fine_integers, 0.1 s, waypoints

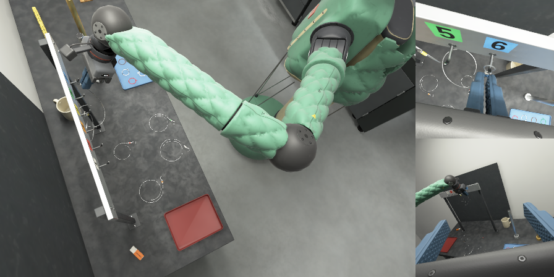R 684 -106 727, 37 93 -7, 92 -37 -12, 110. L 769 735 532, 37 37 -85, 71 -71 0, 5. Camera 407 1018 1198, -2 -37 -93, -93 -33 15
68406,-10556,72680,-15816,-9376,-13522,11000,76870,73454,53213,-26221,-10844,-7473,524

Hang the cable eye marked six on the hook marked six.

68412,-10520,72681,-15801,-9373,-13535,11000,77182,73799,52866,-26047,-10749,-7802,0
